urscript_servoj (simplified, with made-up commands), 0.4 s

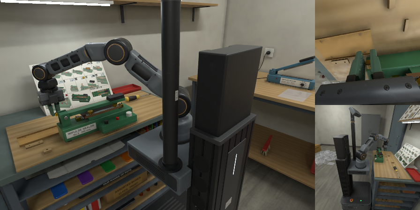R joints -43 41 69 0 71 45, 469 383 100, -1 0 -100, -4 -100 0, 14. Torso joints 430. Base. Camera -452 576 467, 68 -62 -39, -68 -74 -2
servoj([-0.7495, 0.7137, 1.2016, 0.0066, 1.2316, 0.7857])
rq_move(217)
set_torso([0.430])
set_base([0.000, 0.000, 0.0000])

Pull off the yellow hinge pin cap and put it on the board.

servoj([-0.6933, 1.0036, 0.8490, 0.0052, 1.2893, 0.7299])
rq_move(236)
